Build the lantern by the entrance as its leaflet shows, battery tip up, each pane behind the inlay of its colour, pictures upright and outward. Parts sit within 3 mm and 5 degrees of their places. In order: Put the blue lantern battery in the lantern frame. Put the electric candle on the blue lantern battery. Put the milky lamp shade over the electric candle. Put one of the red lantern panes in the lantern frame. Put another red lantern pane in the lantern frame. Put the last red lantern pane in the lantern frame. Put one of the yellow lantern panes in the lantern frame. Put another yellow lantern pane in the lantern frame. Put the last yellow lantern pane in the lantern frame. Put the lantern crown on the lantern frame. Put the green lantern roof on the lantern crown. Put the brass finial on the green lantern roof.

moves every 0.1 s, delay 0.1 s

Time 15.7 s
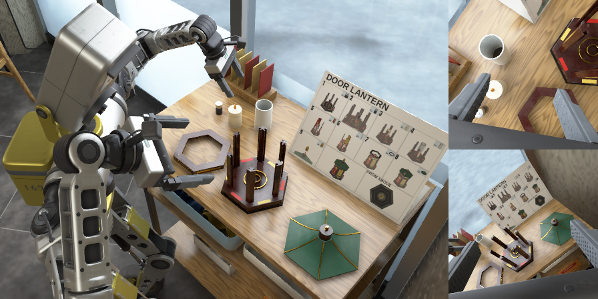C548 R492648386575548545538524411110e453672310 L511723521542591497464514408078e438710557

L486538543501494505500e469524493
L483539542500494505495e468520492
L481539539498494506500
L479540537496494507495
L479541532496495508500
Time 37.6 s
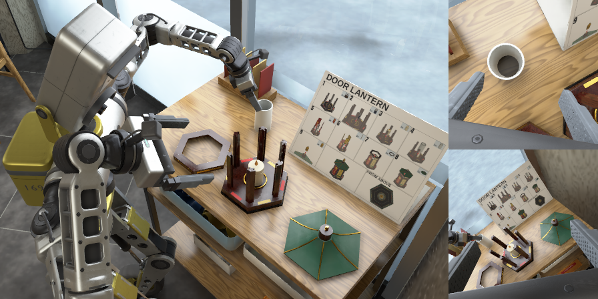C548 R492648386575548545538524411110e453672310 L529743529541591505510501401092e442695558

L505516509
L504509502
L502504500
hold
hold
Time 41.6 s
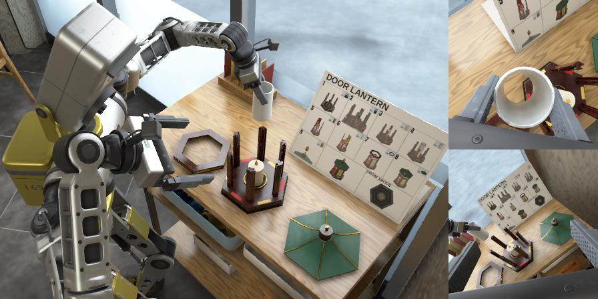C548 R492648386575548545538524411110e453672310 L532716501542591497493500400058e463695550

L492499445500509500500
L492506449500509500500
L494516460500507500500
L496526473499505500500
L497535486
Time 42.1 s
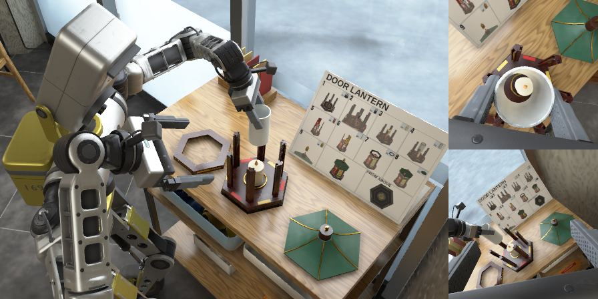C548 R492648386575548545538524411110e453672310 L528716474541591491477501403058e479697538

L498538495
L500533499e493510505
L500525500
L500515501
L500508501
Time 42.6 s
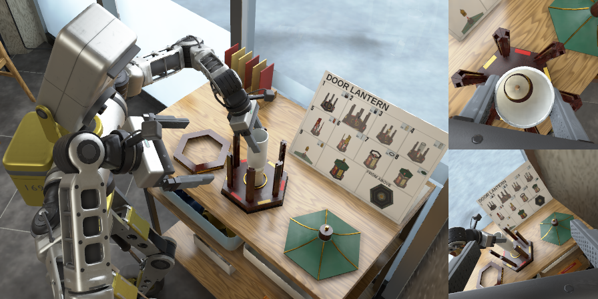C548 R492648386575548545538524411110e453672310 L527734470541591489475500403058e476704539

L500503500
hold
hold
L500500500
L500502500
L500506500
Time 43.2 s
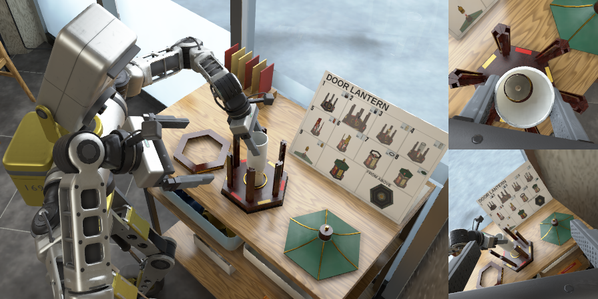C548 R492648386575548545538524411110e453672310 L527736470541591489475500403058e476705539

L500510501
L500515500501501500500
L500520500
L500527500
L500531500
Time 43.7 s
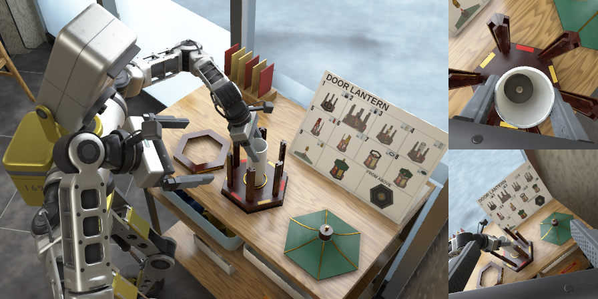C548 R492648386575548545538524411110e453672310 L528744470541591490474501403058e475707540

L499527500
L500519500
L500512500
L500506500
L500502500
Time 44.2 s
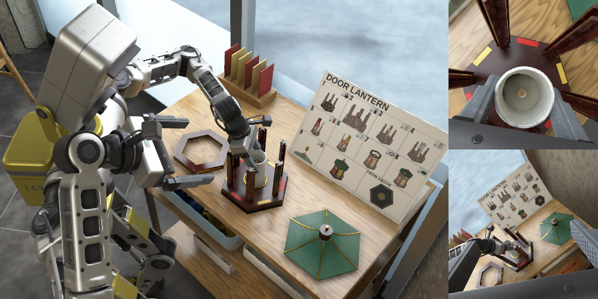C548 R492648386575548545538524411110e453672310 L527756470541591490474501403058e473712540

hold
hold
hold
L500500500500500500517
hold
hold
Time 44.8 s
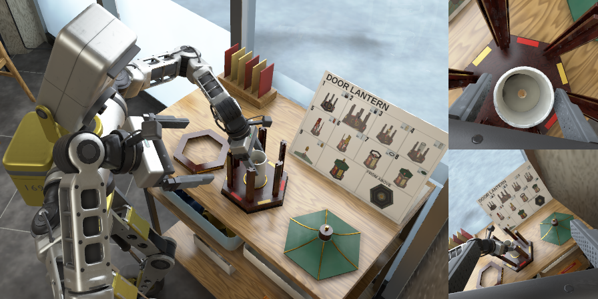C548 R492648386575548545538524411110e453672310 L528756470541591490474501403075e473713540

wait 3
L500494500
L500486500
L500474500
L500464501
L499459507500498501500
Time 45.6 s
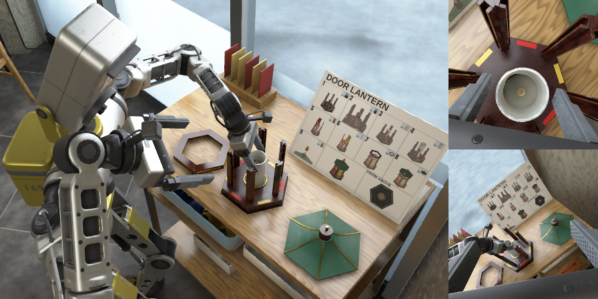C548 R492648386575548545538524411110e453672310 L527750470541591490474501403075e473711540

L497461515500496501494
L494471529500493502500
L492482542501490502495
L490492554501487502500
L489498560501485502494e456484528
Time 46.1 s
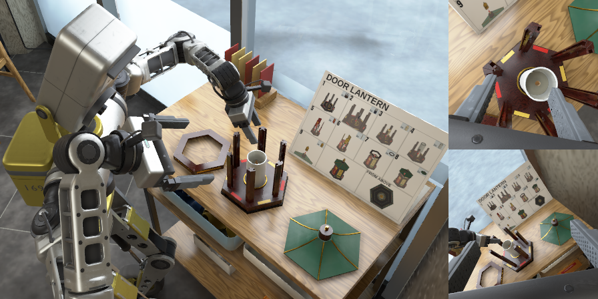C548 R492648386575548545538524411110e453672310 L525732482540591494484501401064e469702546

L488500562501485502500
L488500562501485502495
L488501563501485501500
L488500563501485501494
L488499562501484500500
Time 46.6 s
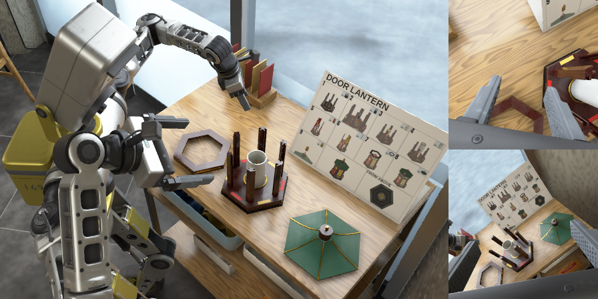C548 R492648386575548545538524411110e453672310 L519732516537593506513502401053e444694558

L488499562502485500495
L488500563502485500500
L488500562502485499494e472490500
L488500562502485498500
L488499563502484498495
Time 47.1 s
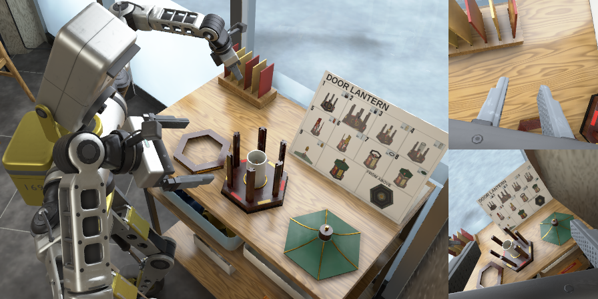C548 R492648386575548545538524411110e453672310 L512732550534592519540504409036e424685560

L488500563502484498500
L488500561502485498495
L490502557502487498500
L493506551502489498500
L496510540502491498500
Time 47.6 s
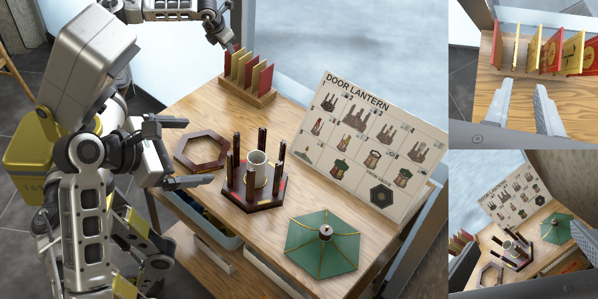C548 R492648386575548545538524411110e453672310 L506732584530590530564504424026e418682559

L500512527502494498500
L503511514
L503508506
L502504502500500500500
hold
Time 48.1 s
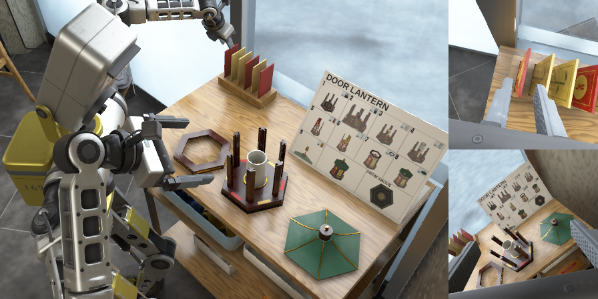C548 R492648386575548545538524411110e453672310 L506737597529589535571504430026e420683559

hold
hold
L501503501
L503507503
L505512505
L506517507500501500500
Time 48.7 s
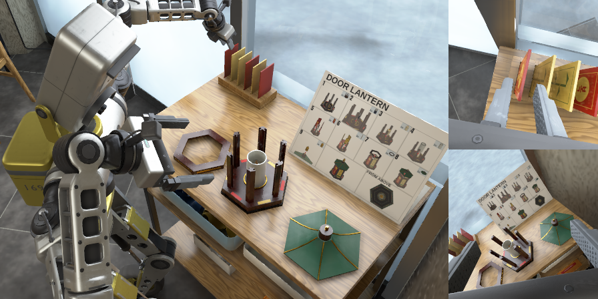C548 R492648386575548545538524411110e453672310 L506739598529589535571504430026e421684559

L507519508
L507519507
L505515506
L503510504
L501505502
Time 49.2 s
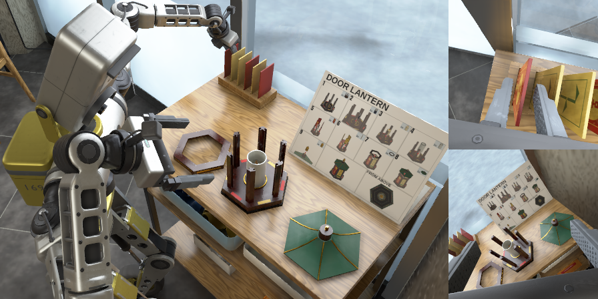C548 R492648386575548545538524411110e453672310 L510748602529589535571504429026e426687560

hold
hold
L500500500500500500474
hold
hold
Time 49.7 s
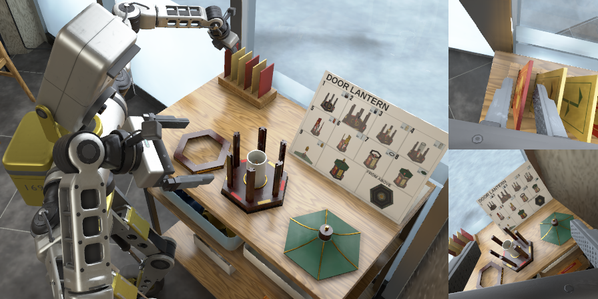C548 R492648386575548545538524411110e453672310 L510750602529589535571504430025e427687560

hold
hold
hold
L501495500
L501490500
L501481499
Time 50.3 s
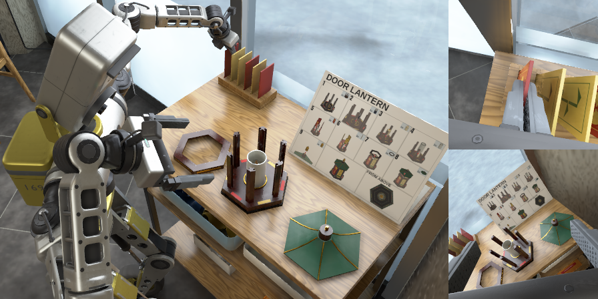C548 R492648386575548545538524411110e453672310 L510748602529589535571504430003e427687560

L501471499
L501461498
L502454497499501499500
L503448495
L504446493500501500500
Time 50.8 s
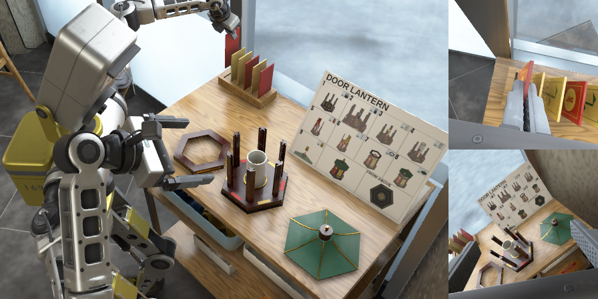C548 R492648386575548545538524411110e453672310 L511729601530589534570503429003e426686560

L506449489500502500500
L509455483500503500500
L513467472500505500500
L517479461500506500500
L519489452500507500500
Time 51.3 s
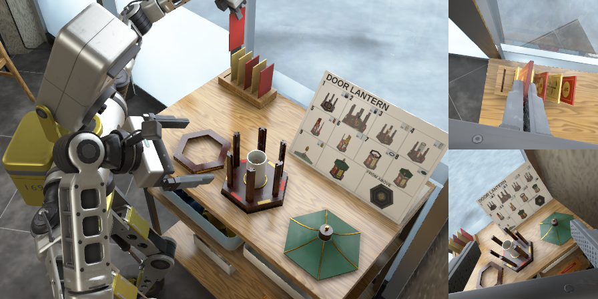C548 R492648386575548545538524411110e453672310 L516705590533589532566503425003e434689559

L520495446500508500500
L518498444499509500500e515503497
Re499499500 L516499443499508500500e515501497
L513499442499508500500
L511497442499508499500
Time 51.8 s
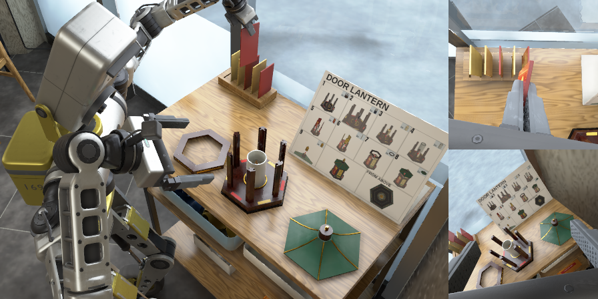C548 R492648386575548545538524411110e453672310 L525703561537589527554503416003e443690558

L508498441499507500500
L505498441499507500500
L503498441499507500500
L501498441499507500500e527498489
Re499500500 L499498441499507500500e523489489
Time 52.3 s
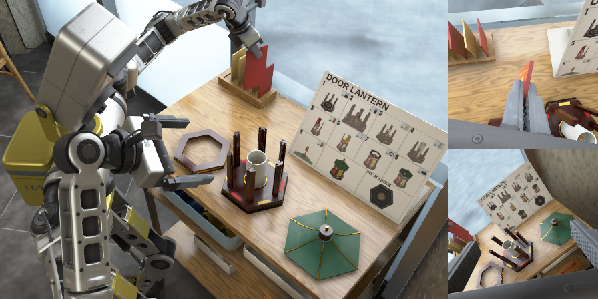C548 R492648386575548545538524411110e453672310 L528702528541589520542501409003e456693554

L496498441499507500500e519481489
L492498442499507500500e518477488
L490499445499507500500e517476487
L490502453499506500500e515480487
L491506464499504500500e513490489
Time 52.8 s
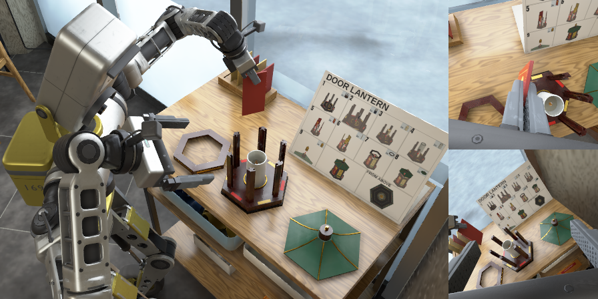C548 R492648386575548545538524411110e452672310 L525701497543589514530501405003e467683547

L494510478499503500500e509498492
L497512489
L499510496
L500507499
hold
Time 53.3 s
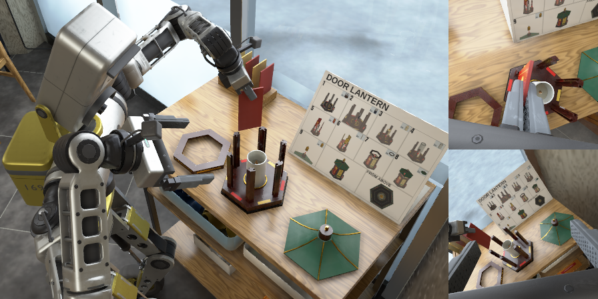C548 R492648386575548545538524411110e452672310 L522706488544589512527500404003e471681544

hold
hold
L500501500
L500503501
L500506501
L500510500
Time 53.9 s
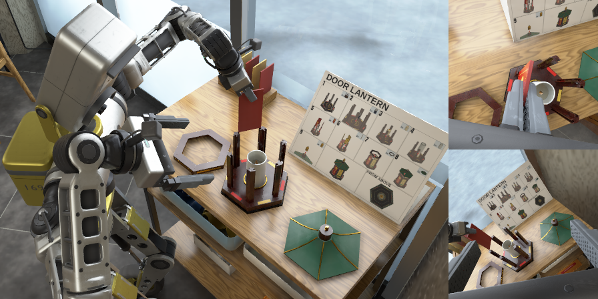C548 R492648386575548545538524411110e452672310 L523707489544589512527500404003e471682544

L500516500
L500522500501500500500
L500529500
L500536499
L500540500
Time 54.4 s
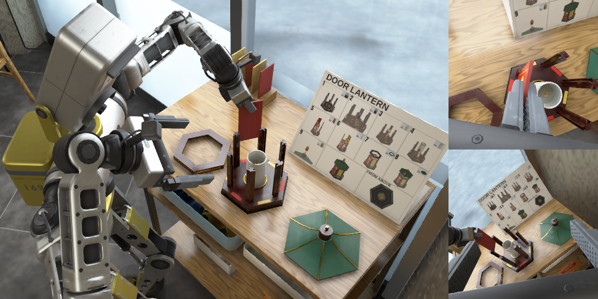C548 R492648386575548545538524411110e452672310 L523719488544589513527501404003e470686545

L500541501
L500540500
L500537500
L500529500
L500521500
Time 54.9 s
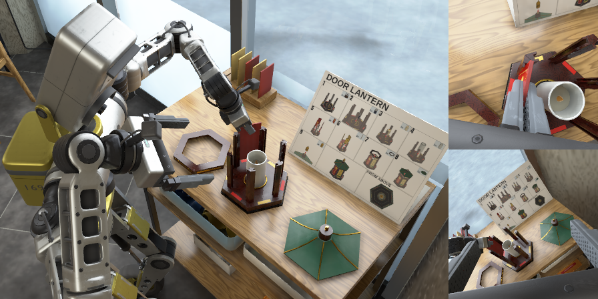C548 R492648386575548545538524411110e452672310 L523741489544589513527501404003e468695547

L500513500e500500500
L500506500e500498500
L500502500
hold
hold
L500500500500501500521
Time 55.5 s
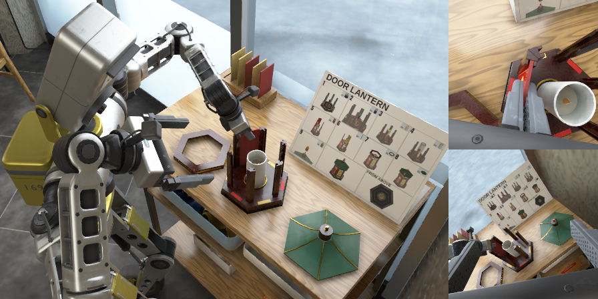C548 R492648386575548545538524411110e452671310 L523746489544589513527501404003e468696547

hold
L500500500500500500500
hold
hold
hold
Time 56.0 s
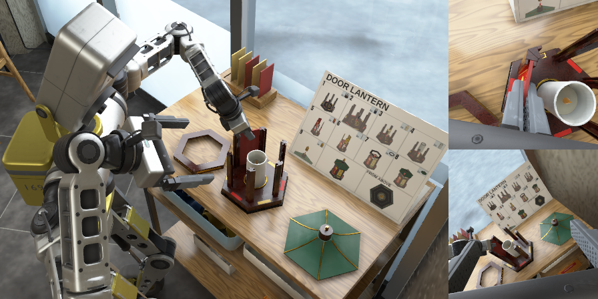C548 R492648386575548545538524411110e452672310 L523746489544589512526501404009e468696547

hold
hold
hold
hold
hold
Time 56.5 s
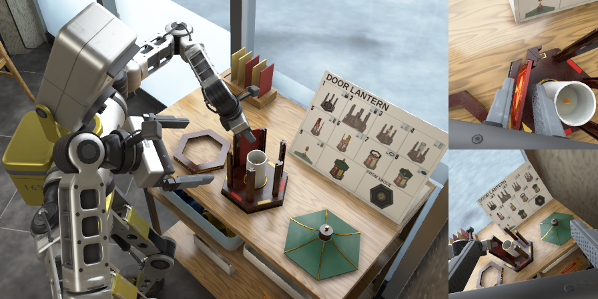C548 R492648386575548545538524411110e452671310 L523746489544589512526501404024e468696547

L500495500
L500488501
L500479504500499500500
L500473510500498500500
L501474521500497501500
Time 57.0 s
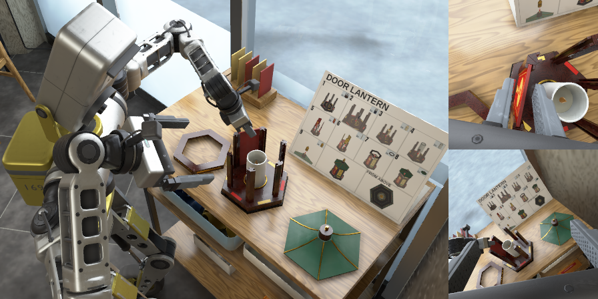C548 R492648386575548545538524411110e452671310 L523739490544589513527500404024e468694547

L501480534499494502500
L501489547499492502500
L500497556500491502500
L500500559500490502500
L501500559500490502500
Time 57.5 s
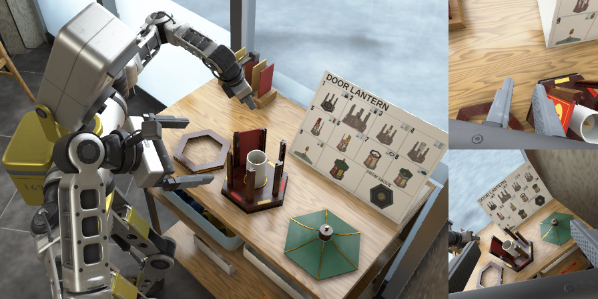C548 R492648386575548545538524411110e452672310 L523732513539591517540501408024e454691555

L501499559500490502500
L500499559500489501500
L500500559500489501500
L501500559501490501500
L501499559501490501500
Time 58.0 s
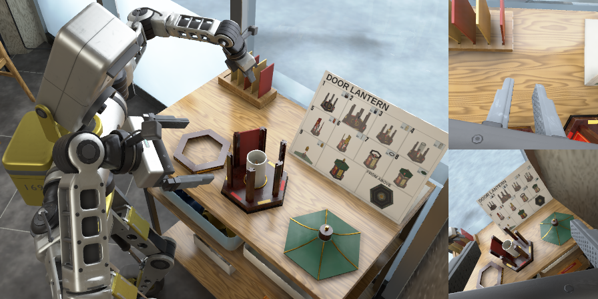C548 R492648386575548545538524411110e452672310 L523732546532592524557501418024e440691559

L501500558501490501500
L501503555501490501500
L502506548501492500500
L503509536501494500500
L504512525501496500500
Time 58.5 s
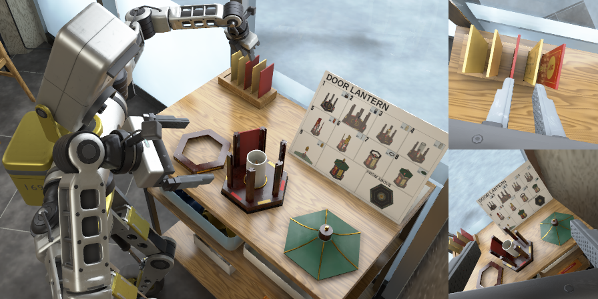C548 R492648386575548545538524411110e452672310 L524733575526592529570503429024e438691559

L504511513
L503508505
hold
L500502500
hold
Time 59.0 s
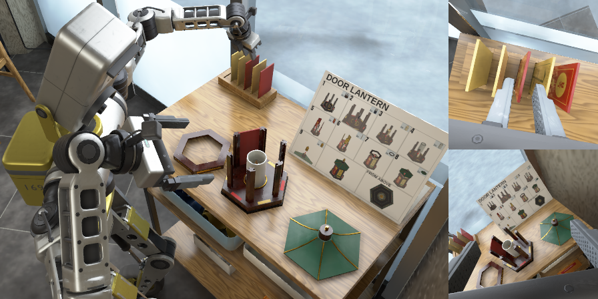C548 R492648386575548545538524411110e452672310 L525738580525592530572504430024e440691559

hold
L501503500
L502507502
L503512504500501500500
L505516505
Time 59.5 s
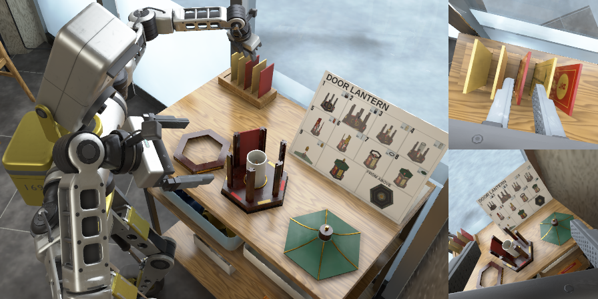C548 R492648386575548545538524411110e452671310 L526740581525592530571504430024e440692559

L505519506
L505519506
L504515505
L503510503
hold
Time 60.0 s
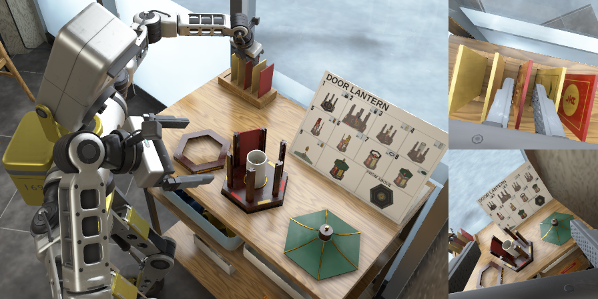C548 R492648386575548545538524411110e452671310 L528749583525592530571504430024e443693558

L500501500
L500500500500500500476
hold
hold
L500500500
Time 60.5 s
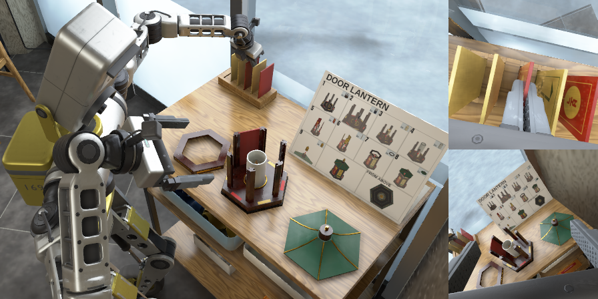C548 R492648386575548545538524411110e452671310 L529750584525592530571504430003e443694558

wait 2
L500496500
L501490500
L501480499
L501471499
L501461499
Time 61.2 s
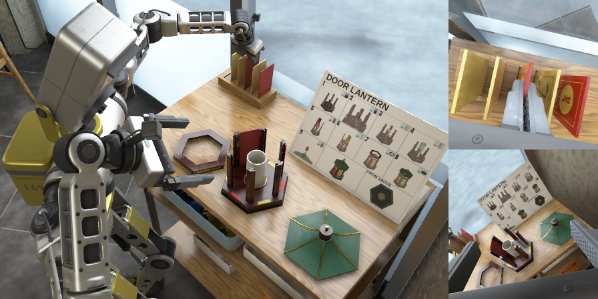C548 R492648386575548545538524411110e452672310 L529743583525592530571504430003e443693558

L500453500
L500446500
L501444498500501500500
L502449492500505500500
L504457483500511500500
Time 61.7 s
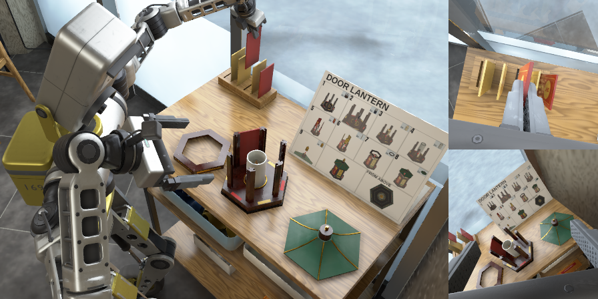C548 R492648386575548545538524411110e452671310 L529716582526592529570503428003e447690557

L506469469500519500500
L508481455500528500500
L510490445500534500500
L510495440499537500500
L510497437499539500500e505499498
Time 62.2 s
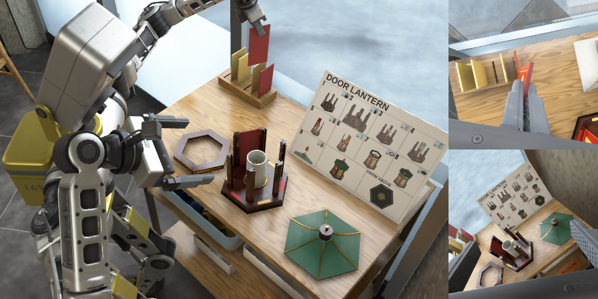C548 R492648386575548545538524411110e452671310 L533704560537592515529504404003e450688556

L510498436499539500500e510497496
L510498436499539500500
L509498437499539501500
L508498437499539501500
L507498437499539501500
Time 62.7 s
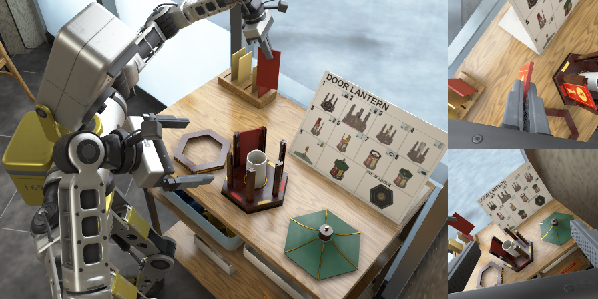C548 R492648386575548545538524411110e452671310 L538702526536592486457503410003e457687553

L506497438499539501500
L506497438499539500500
L506498439499539500500
L506498440499539501500e536495467
L505498441499538501500e536493462
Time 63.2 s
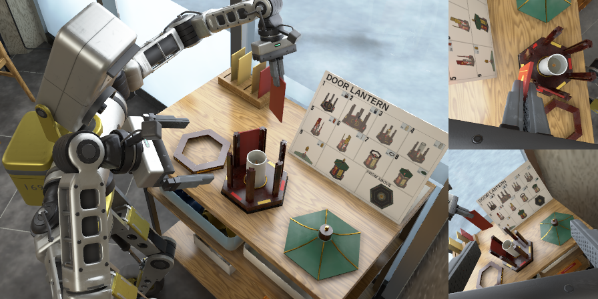C548 R492648386575548545538524411110e452671310 L541701492515592464407501463003e475687542

L505499443500537500500e534493458
L504503451500532500500e527494461
L503507462500525500500e518495469
L502511477500515500500e510496482
L501512489500508500500e502501494
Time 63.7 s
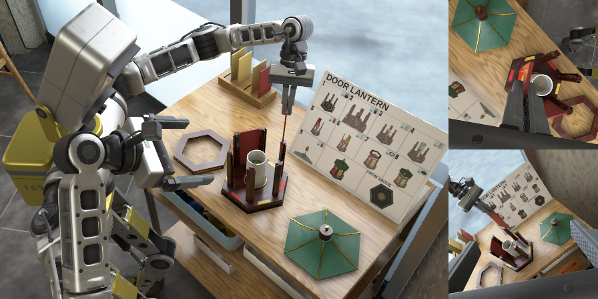C548 R492648386575548545538524411110e452672310 L543703466491592462402500521003e491683521

L500510497e499503501
L500507500
hold
hold
hold
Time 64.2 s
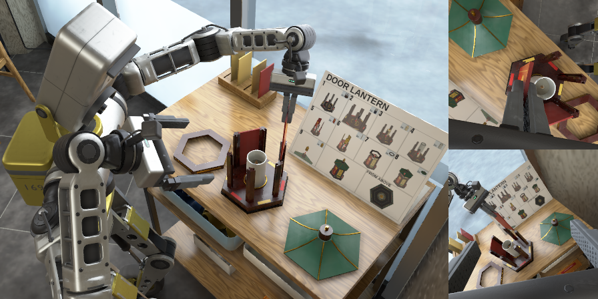C548 R492648386575548545538524411110e452671310 L544706464490592463403500525003e492684519

L500500500
L500502500
L500506499
L500510500
L499516500
L499522500499500499500
L500530500
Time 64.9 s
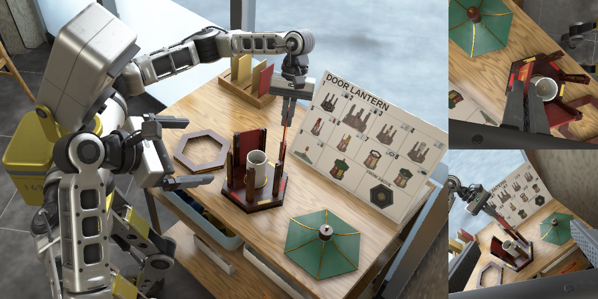C548 R492648386575548545538524411110e452672310 L543711464490592463403500525003e492686521

L500536500
L500540500
L500541500
L500540500
L500538500
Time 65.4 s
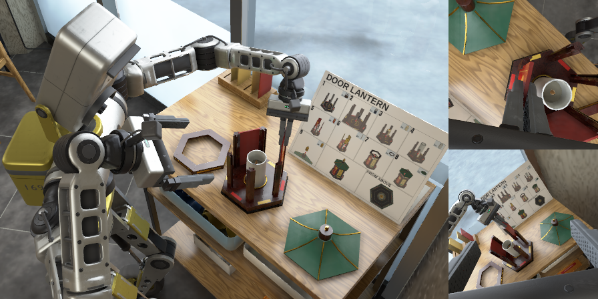C548 R492648386575548545538524411110e452672310 L543731464491592462403501525003e490696524

L500530500
L500521500
L500512500
L500507500
hold
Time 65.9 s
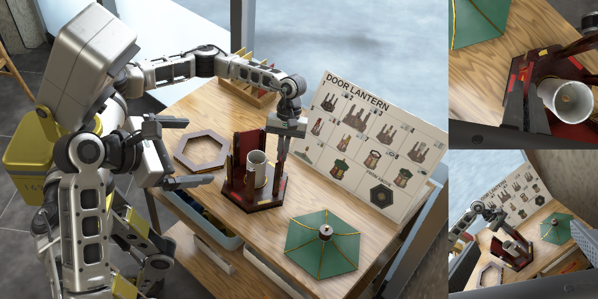C548 R492648386575548545538524411110e452672310 L543745464491592462403501525003e489702525

hold
hold
L500501500500500500521
hold
L500500500
